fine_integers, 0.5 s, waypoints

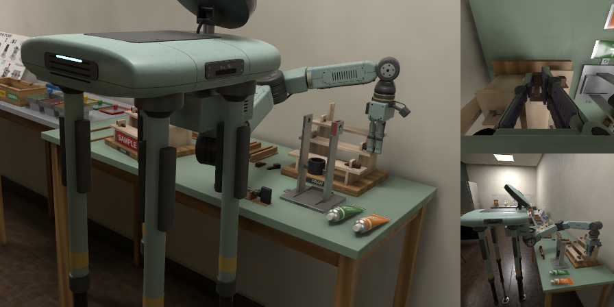R 714 -237 141, 0 0 -100, -100 0 0, 15. Base. Camera -803 -829 594, 75 58 -31, 62 -78 6
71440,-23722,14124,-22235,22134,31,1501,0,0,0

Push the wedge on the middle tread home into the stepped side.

71355,-23106,14214,-22235,22134,31,2521,-6,4,0
